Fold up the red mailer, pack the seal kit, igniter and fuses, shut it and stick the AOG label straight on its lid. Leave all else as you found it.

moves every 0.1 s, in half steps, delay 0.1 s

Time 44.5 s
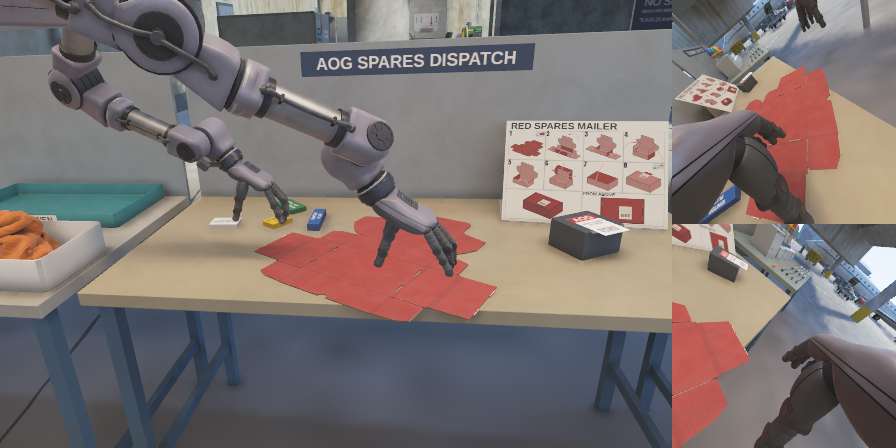C521 R526593437500600500599500486096t515488623i526605624m505606625r484606622l460602603e446496403 L446600520500600500401500514096t515512623i526395624m505394625r484394622l460398603e348520532

hold
L503498500
L516494503501500496500
L537486505502500486500
L563474506504498477500
L584460506503498469500
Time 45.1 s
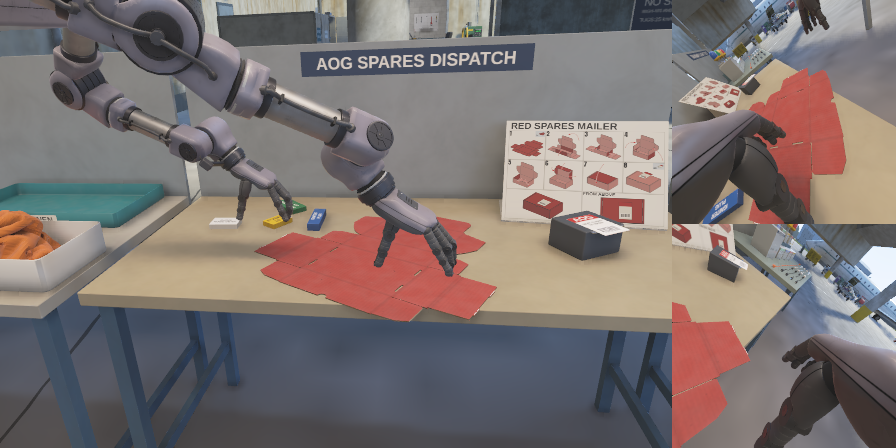C521 R526593437500600500599500486096t515488623i526605624m505606625r484606622l460602603e446496403 L450599521504600501401504514096t515512623i526395624m505394625r484394622l460398603e349521532

L605444503505502460500
L618430498505506454500
L628414485503510447500
L630400471501518443500
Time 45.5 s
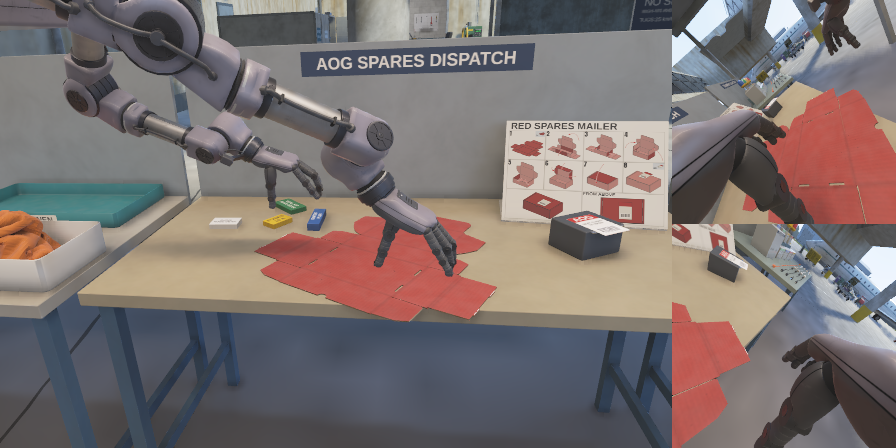C521 R526593437500600500599500486096t515488623i526605624m505606625r484606622l460602603e446496403 L471588522531595503406530516096t515512623i526395624m505394625r484394622l460398603e357525531

L624392453501526443500
L613390436503534447500
L598394418503542453500
L584406404505552463500
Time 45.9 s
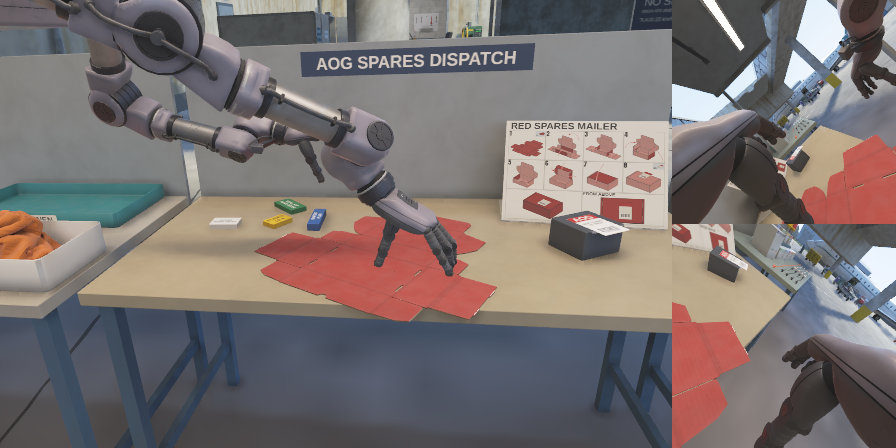C521 R526593437500600500599500486096t515488623i526605624m505606625r484606622l460602603e446496403 L501562510568573494432565534096t515512623i526395624m505394625r484394622l460398603e376532529

L567424399508558472500
L547448401513560485500
L531474411518558500500
L524498426524554512500
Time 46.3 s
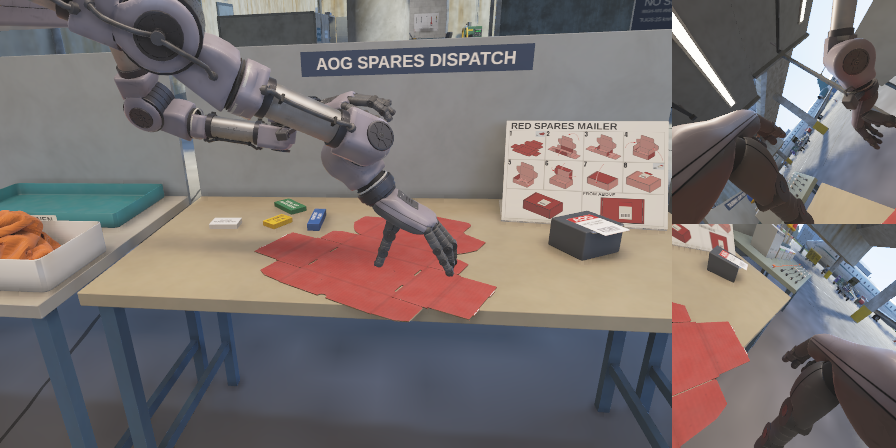C521 R526593437500600500599500486096t515488623i526605624m505606625r484606622l460602603e446496403 L513548489572563470464571561096t515512623i526395624m505394625r484394622l460398603e396533527

L517516446527548523500
L512528468531542532500
L508534491536534538500
L507536511537524542500
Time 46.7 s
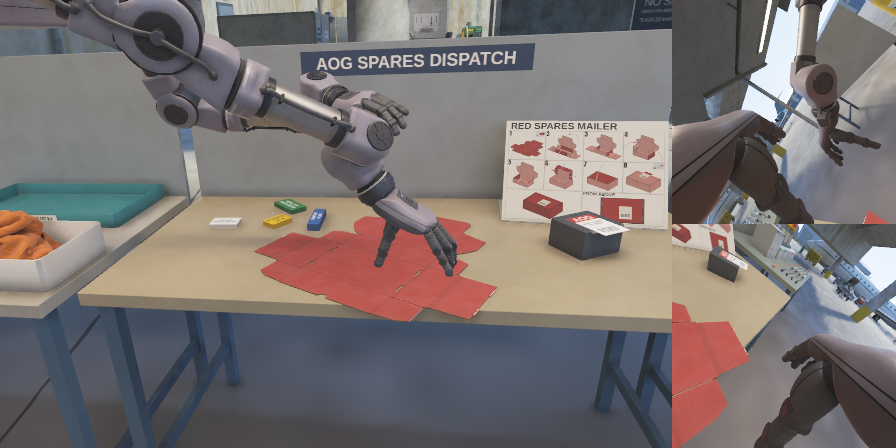C521 R526593437500600500599500486096t515488623i526605624m505606625r484606622l460602603e446496403 L516552479552577464476554581096t515512623i526395624m505394625r484394622l460398603e410531526

L505532525536514544500
L501524533533506541500
L500516537530502536500
L500510537527498533500
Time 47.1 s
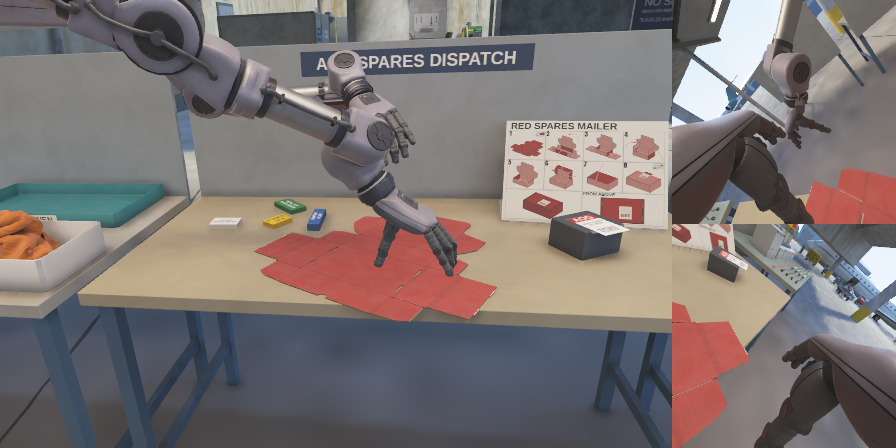C521 R527593437500600500599500486096t515488623i526605624m505606625r484606622l460602603e446496403 L516559483522596482475524594096t515512623i526395624m505394625r484394622l460398603e425526525

L500506531522496527500
L499502526517496520500
L499500517511498512500
L499500507503498505500
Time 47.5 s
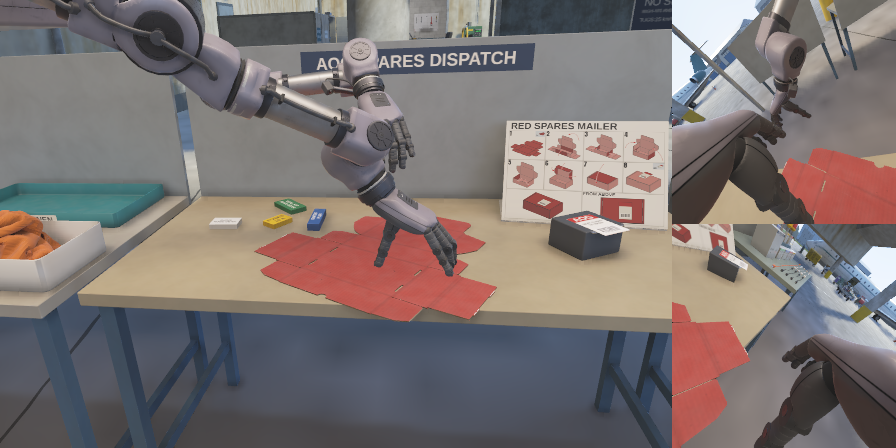C521 R527593437500600500599500486096t515488623i526605624m505606625r484606622l460602603e446496403 L515561491502600498470503595096t515512623i526395624m505394625r484394622l460398603e432522525

hold
hold
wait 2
R501500498501502498500
R504502498504504498500
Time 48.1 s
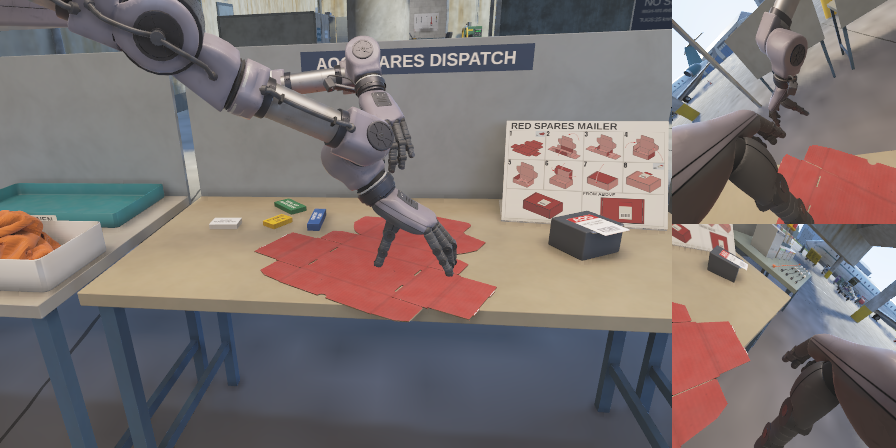C521 R526593437500600500599500486096t515488623i526605624m505606625r484606622l460602603e446496403 L515561492500600500469500595096t515512623i526395624m505394625r484394622l460398603e433521525

R505504497507508498500
R505506494508512496500
R509504492511514493500
R513504490515518492500
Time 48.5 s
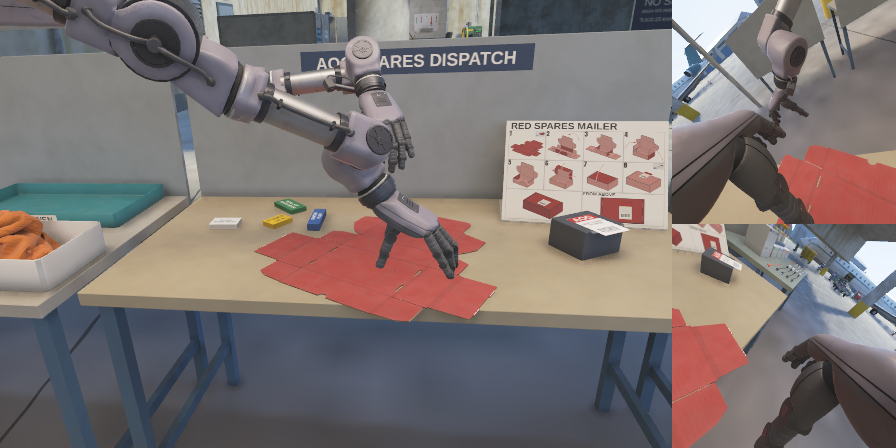C521 R528594437503600505598499479096t515488623i526605624m505606625r484606622l460602603e445498402 L514561492500600500469500595096t515512623i526395624m505394625r484394622l460398603e433521525

R513506488518520491500
R514508486520522488500 L500500500
R516508482523526488500
R517508477526528488500e476538488
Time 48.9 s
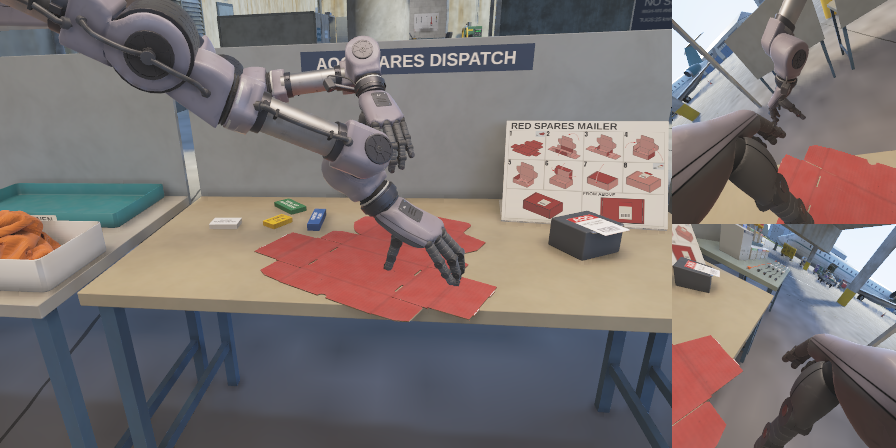C521 R531595435510598516594496467096t515488623i526605624m505606625r484606622l460602603e443501401 L515561492500600500469500595096t515512623i526395624m505394625r484394622l460398603e433521525

R519506471527532486500e472544487
R516506469530534483500e470544485
R514504465532534480500
R512504458535536480500
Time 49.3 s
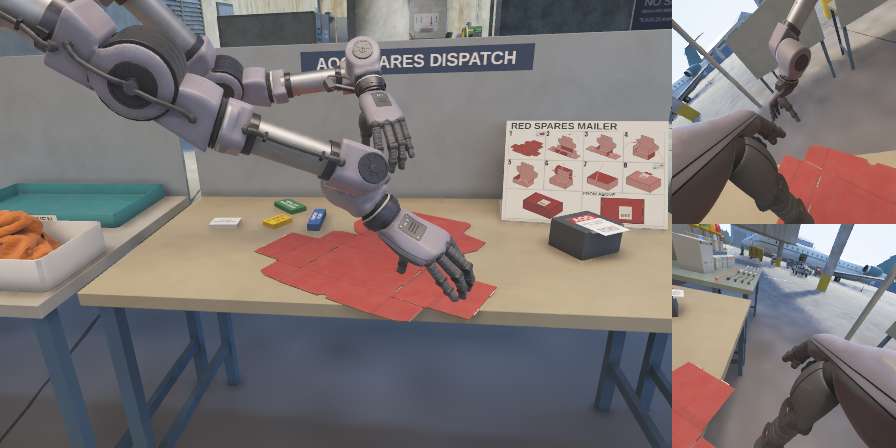C521 R535596430524592531584496446096t515488623i526605624m505606625r484606622l460602603e438509398 L515561492500600499469500595096t515512623i526395624m505394625r484394622l460398603e433522525

R509502452538538480500
R508496447539538478500
R502496442541538477500
R496492436543538474500
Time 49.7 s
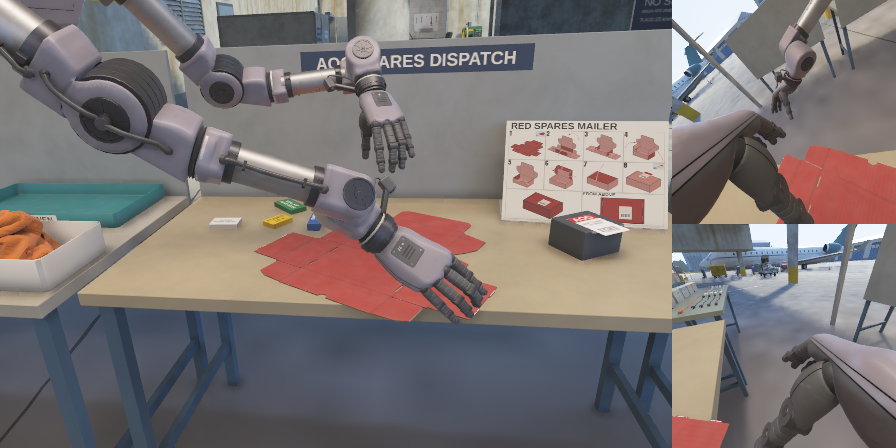C521 R538595419550574545564504423096t515488623i526605624m505606625r484606622l460602603e428521394 L515561492500600499469501595096t515512623i526395624m505394625r484394622l460398603e433521525

R490488434546538474500
R483484430547536472500
R477478428550536469500
R467472425551534467500
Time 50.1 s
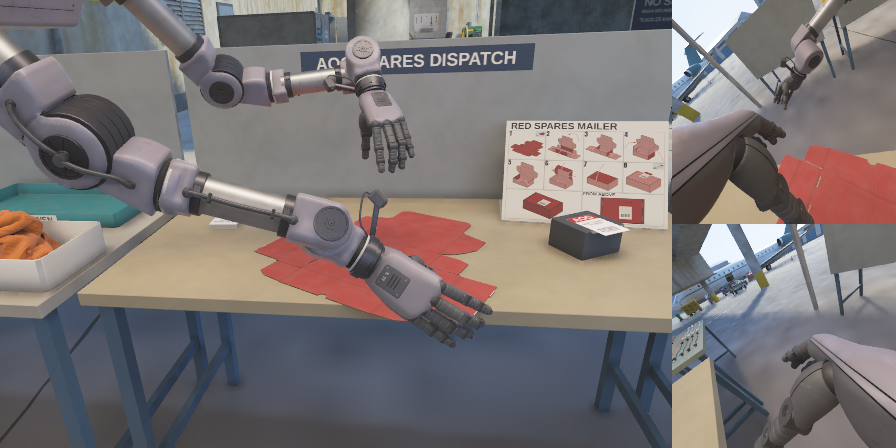C521 R537592407571550549546519413096t515488623i526605624m505606625r484606622l460602603e420528390 L515561492500600499469501595096t515512623i526395624m505394625r484394622l460398603e433521525

R455470423553530466500
R442470420550526466500
R425472418544520467500
R402480417537514469500
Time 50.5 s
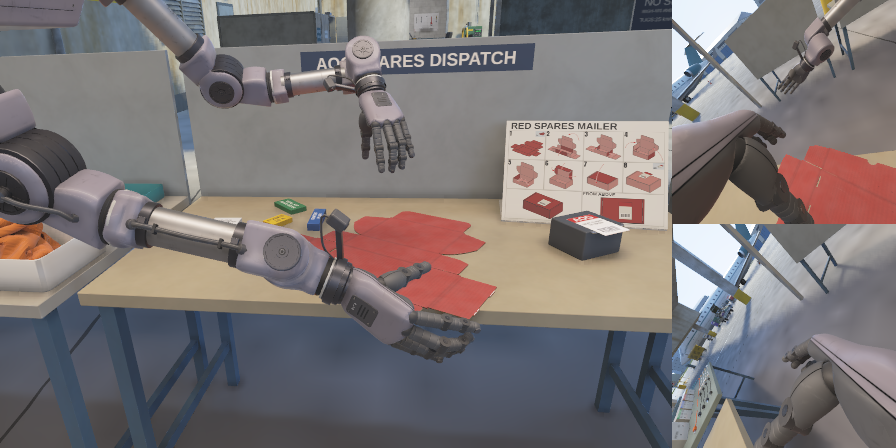C521 R529585391589514543534541416096t515488623i526605624m505606625r484606622l460602603e404536385 L515561492500600499469501595096t515512623i526395624m505394625r484394622l460398603e433521525

R377494419521508476500
R359510425500500487500
R350520433479494497500
R346522437462488505500
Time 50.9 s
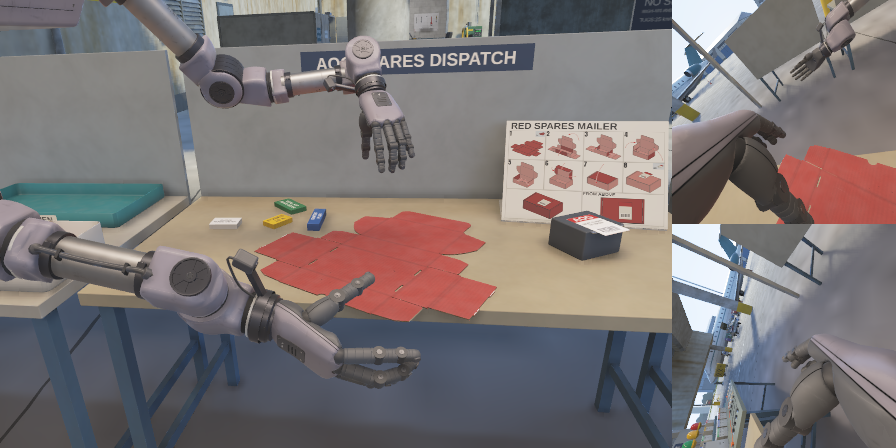C521 R502583373592493539538547420096t515488623i526605624m505606625r484606622l460602603e371542376 L515561492500600499469501595096t515512623i526395624m505394625r484394622l460398603e433521525

R344518446453484510500e359482472
R344510452448482511500e362468474
R351496462447478513500e367456474
R359480472447476513500e374446469
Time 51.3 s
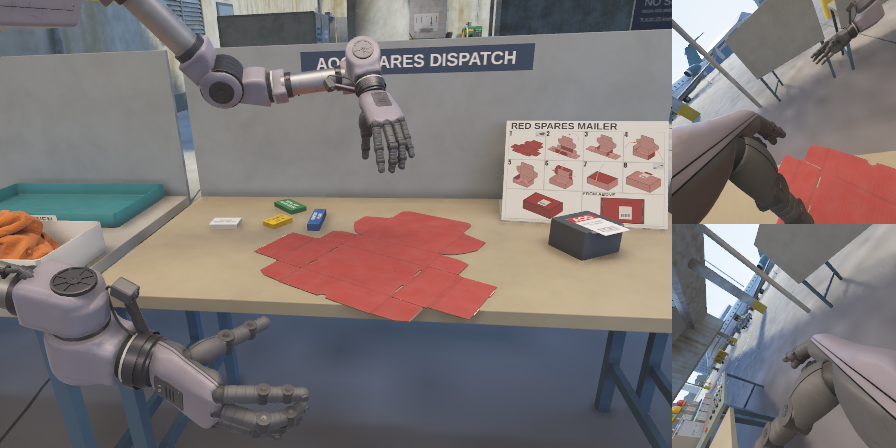C521 R469587362586514549546522414096t515488623i526605624m505606625r484606622l460602603e342536369 L515561492500600499469501595096t515512623i526395624m505394625r484394622l460398603e433521525

R372464478448474511500e384438470
R392450482449474507500e400432470
R423436482452478501500e421438470
R456422481451482493500e444448473
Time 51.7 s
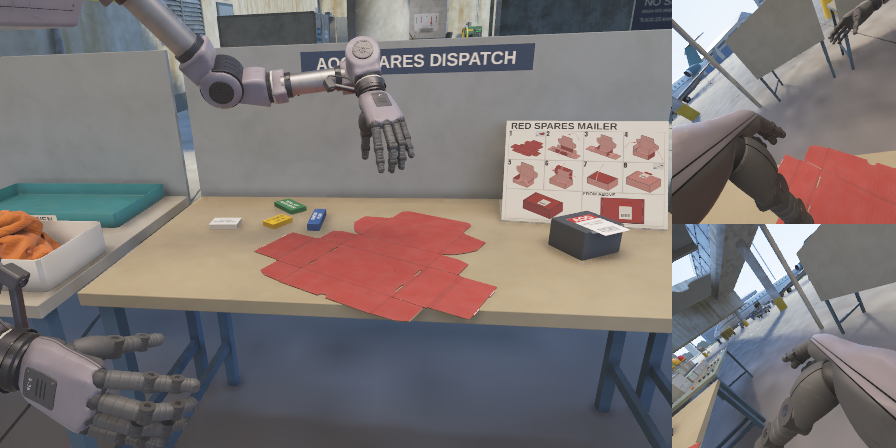C521 R445582358575537555559499419096t515488623i526605624m505606625r484606622l460602603e325526364 L514561492500600499469501595096t515512623i526395624m505394625r484394622l460398603e433521525

R489408475452488483500e467466477
R519394474452490470500e488482480
R539382478456492460500e507502482
R552374489456492450500
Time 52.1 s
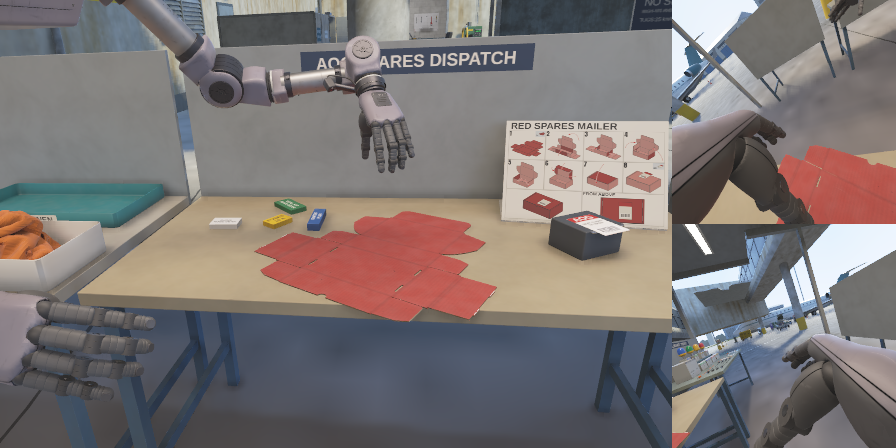C521 R442562353575546547564462434096t515488623i526605624m505606625r484606622l460602603e317518358 L515561492500600499469501595096t515512623i526395624m505394625r484394622l460398603e433522525

R556364503456490444500
R550366521458484441500
R540372539460478442500
R528384560460472445500
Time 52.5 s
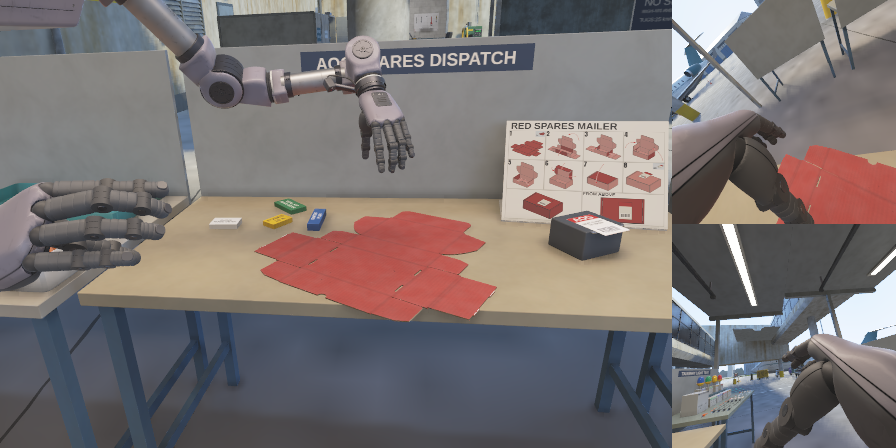C521 R451537354585531543550427453096t515488623i526605624m505606625r484606622l460602603e322522357 L515561492500600500469500595096t515512623i526395624m505394625r484394622l460398603e433521525

R515404575459466449500
R504424585459462455500
R496446591459460462500
R491466594456458468500
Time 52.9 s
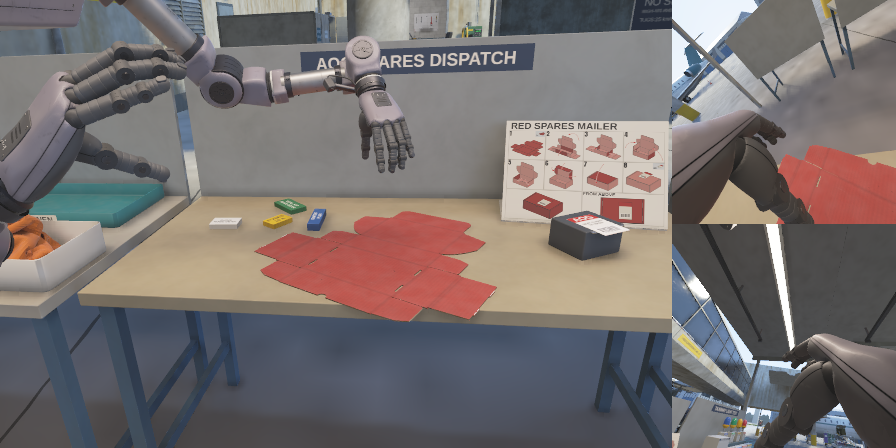C521 R454514372580515558524403491096t515488623i526605624m505606625r484606622l460602603e335529356 L515561492500600500469500595096t515512623i526395624m505394625r484394622l460398603e433521525

R486488593454456474500
R484508586453456481500
R484526578452458488500
R486540566453460494500
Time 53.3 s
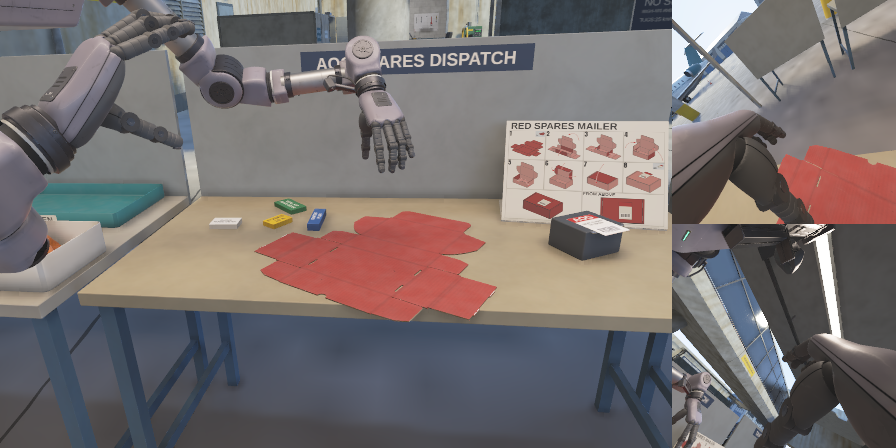C521 R450513391563525573506404527096t515488623i526605624m505606625r484606622l460602603e345534355 L515561492500600500469500595096t515512623i526395624m505394625r484394622l460398603e433521525

R488552558450462500500
R491560542451468505500
R493568530448470508500
R496570517451476511500
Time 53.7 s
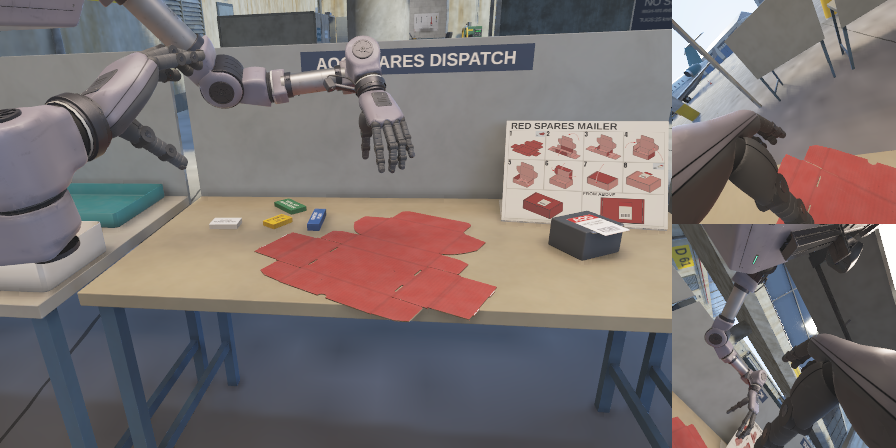C521 R447523402546548575496417555096t515488623i526605624m505606625r484606622l460602603e352536354 L515561492500600500469500595096t515512623i526395624m505394625r484394622l460398603e433521525

R500568506453480512500
R501566496453484515500
R503560487456488518500
R503556481459490518500
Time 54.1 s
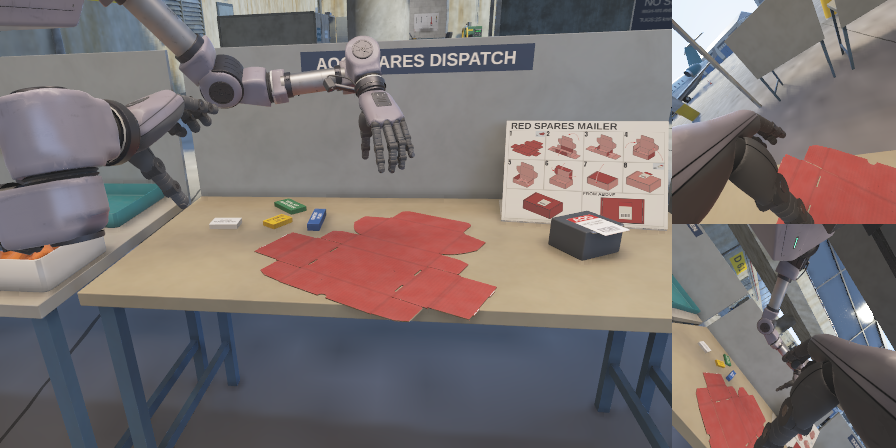C521 R445539403531575559493440580096t515488623i526605624m505606625r484606622l460602603e361537353 L515561492500600500469500595096t515512623i526395624m505394625r484394622l460398603e433521525

R504552477462494517500
R505544473464498517500
R505540470464500517500
R505534470467500517500
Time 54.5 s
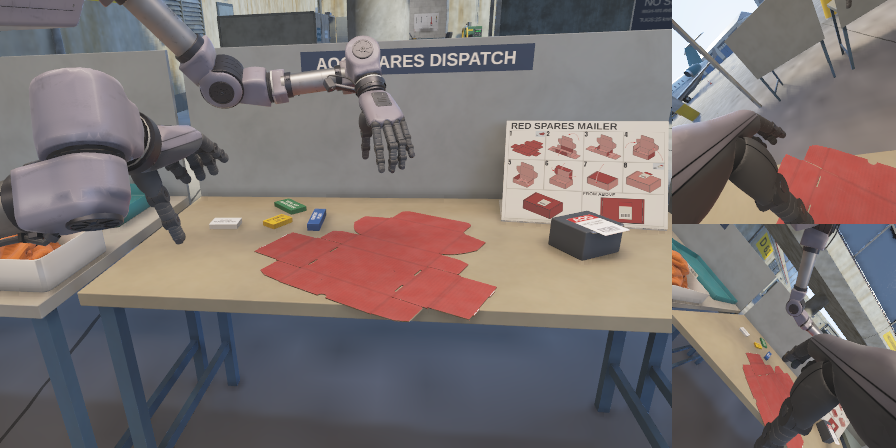C521 R446551397516593534496467594096t515488623i526605624m505606625r484606622l460602603e369537351 L515561492500600500469500595096t515512623i526395624m505394625r484394622l460398603e433521525

R505528473471502515500
R505524473474504512500
R505520473477504512500
R504516474481504510500
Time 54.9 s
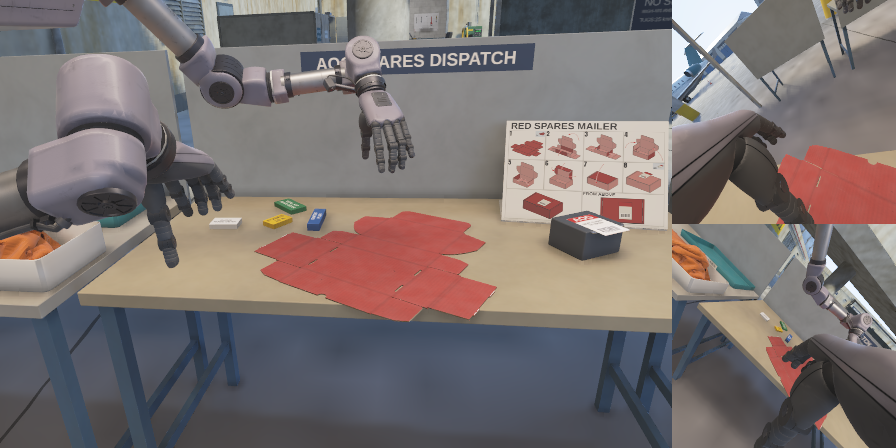C521 R446557391508598516499484599096t515488623i526605624m505606625r484606622l460602603e373537351 L515561492500600500469500595096t515512623i526395624m505394625r484394622l460398603e433521525

R504512480484504507500
R501510483486504507500
R502506488490502505500
R502504491492502504500
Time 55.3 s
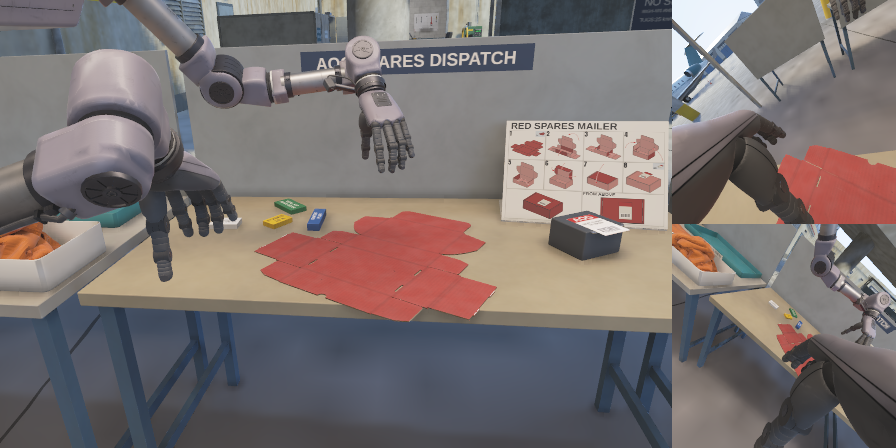C521 R447560385501600503503497600096t515488623i526605624m505606625r484606622l460602603e376537351 L515561492500600500469500595096t515512623i526395624m505394625r484394622l460398603e433521525

R501502496
hold
hold
hold
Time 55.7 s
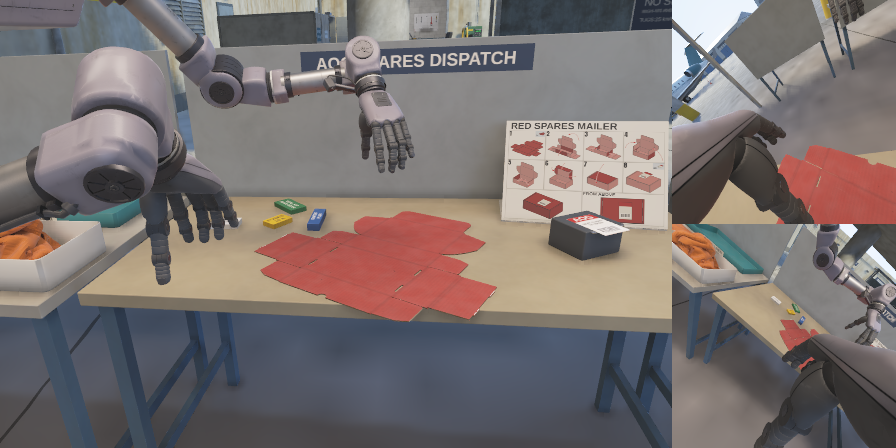C521 R447561384500600500504500600096t515488623i526605624m505606625r484606622l460602603e376537351 L515561492500600500469500595096t515512623i526395624m505394625r484394622l460398603e433521525

hold
B502498504
B505494511
B508490519
B511486526
B514482532
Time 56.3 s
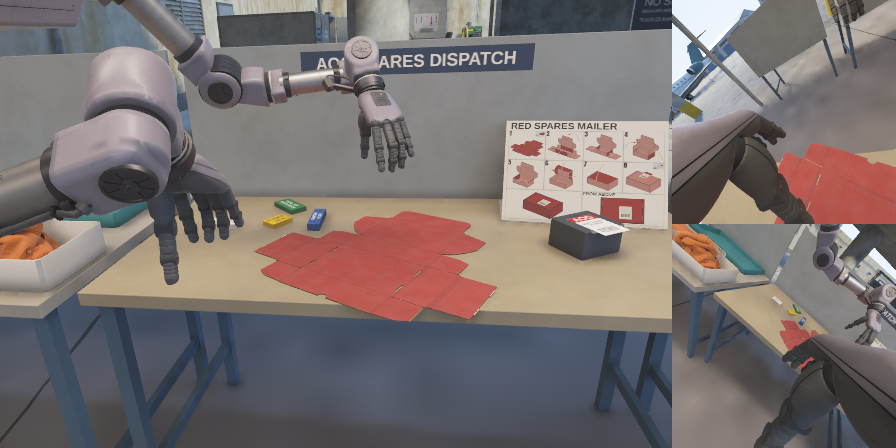C521 R451561384500600500500500600096t515488623i526605624m505606625r484606622l460602603e383537347 L514561494500600499466501594096t515512623i526395624m505394625r484394622l460398603e431521524

B518478539
B521475546
B524472553
B527469559
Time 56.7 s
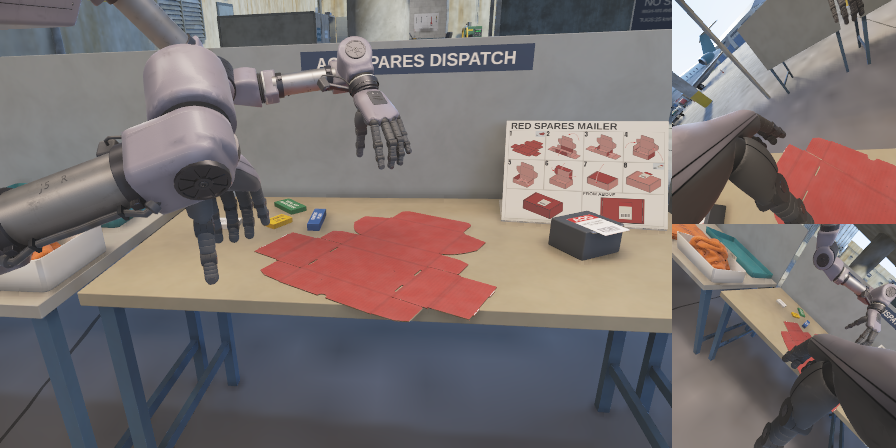C521 R463561384500600500488500599096t515488623i526605624m505606625r484606622l460602603e402537338 L513561501500600499455501589096t515512623i526395624m505394625r484394622l460398603e426521520

B529467563
B532464569
B534462573
L500500500502500501500 B536460577
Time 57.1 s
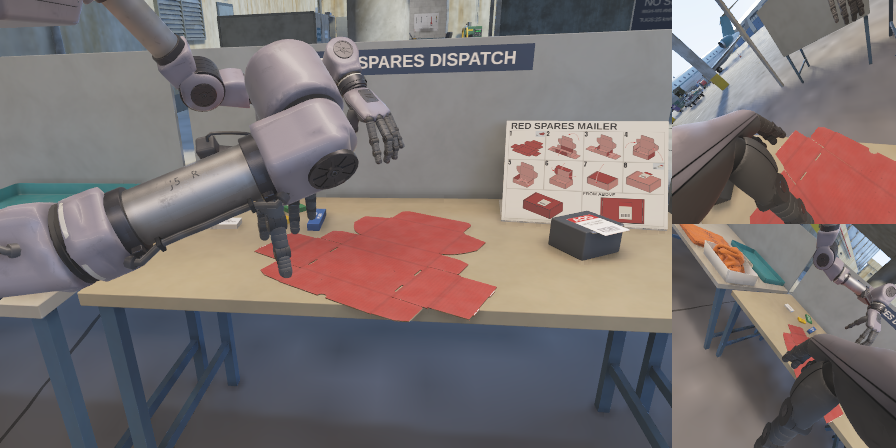C521 R482561386500600500470500595096t515488623i526605624m505606625r484606622l460602603e431537330 L509561511500600499439501579096t515512623i526395624m505394625r484394622l460398603e421521513

B538458581
B539456584
B540456585
B541455587
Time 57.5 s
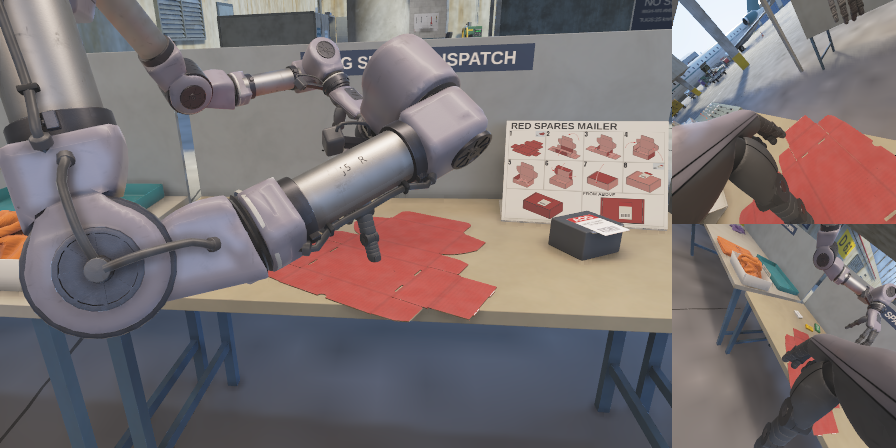C521 R505561395500600500448500585096t515488623i526605624m505606625r484606622l460602603e470537328 L502561522500600500422500562096t515512623i526395624m505394625r484394622l460398603e415521503

B540455586
B541454588
L503500500 B541455587
B541455587
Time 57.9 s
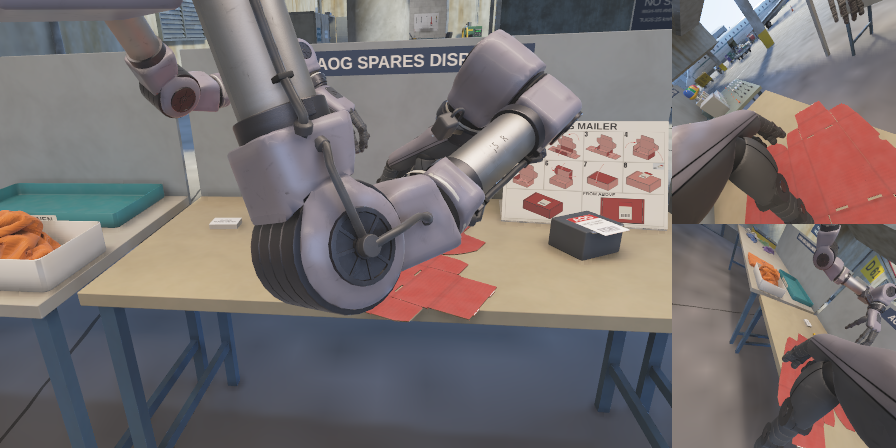C521 R526561409500600500428500569096t515488623i526605624m505606625r484606622l460602603e509537336 L491561532500600500409500540096t515512623i526395624m505394625r484394622l460398603e412521492

B539457583
B539458583
B538459580
B536460577
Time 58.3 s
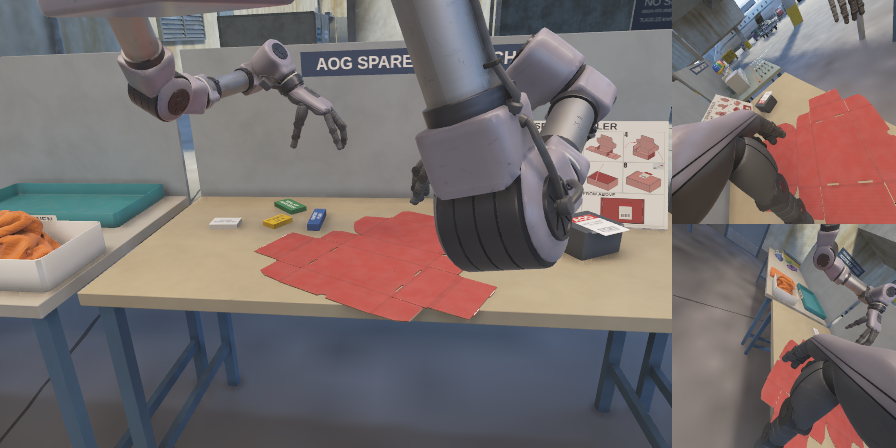C521 R541561426500600500415500553096t515488623i526605624m505606625r484606622l460602603e535537348 L481561538500600500402500520096t515512623i526395624m505394625r484394622l460398603e412521483

L500500500 B533462572
B530466566
B529467563
B525470555
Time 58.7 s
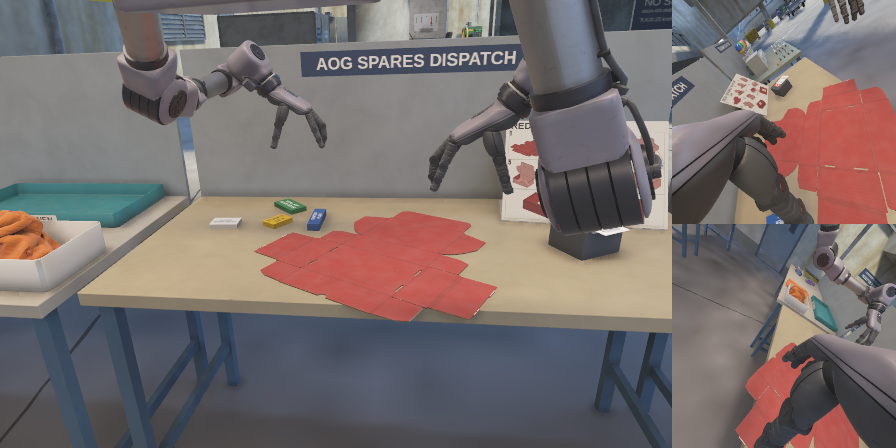C521 R552561445500600500406500533096t515488623i526605624m505606625r484606622l460602603e563537368 L469561542500600500400500498096t515512623i526395624m505394625r484394622l460398603e414521474

B523473551
B520477544
B517480538
B513484530
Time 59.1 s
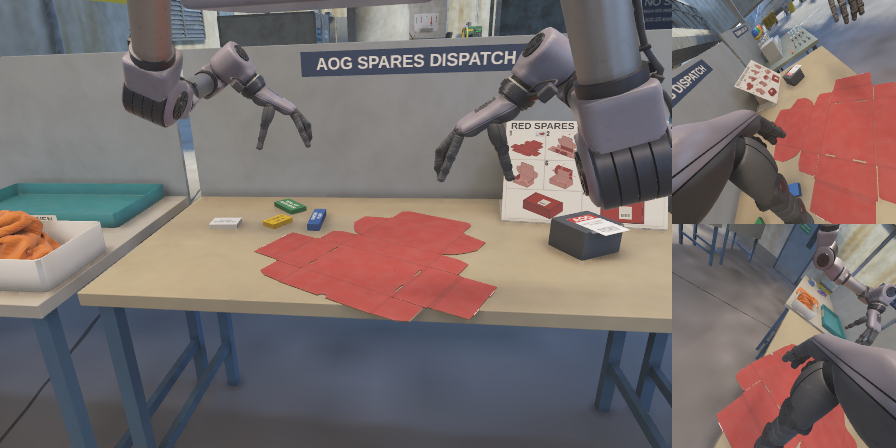C521 R557561462500600500401500517096t515488623i526605624m505606625r484606622l460602603e582537388 L460561543500600500402500482096t515512623i526395624m505394625r484394622l460398603e417521466

B510487523
B507491516
B504495508
hold
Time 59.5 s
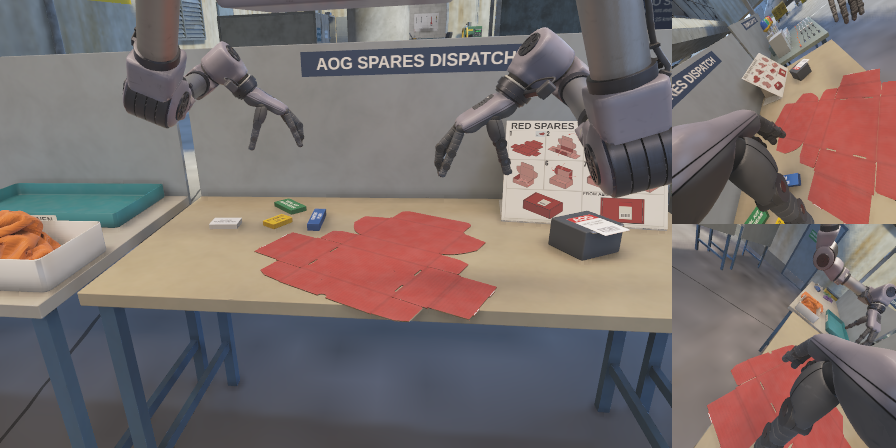C521 R559561467500600500401500511096t515488623i526605624m505606625r484606622l460602603e587537394 L457561543500600500403500476096t515512623i526395624m505394625r484394622l460398603e418521464

hold
hold
R500502500 L500502500
R500512500e500512500 L500512500e500512500
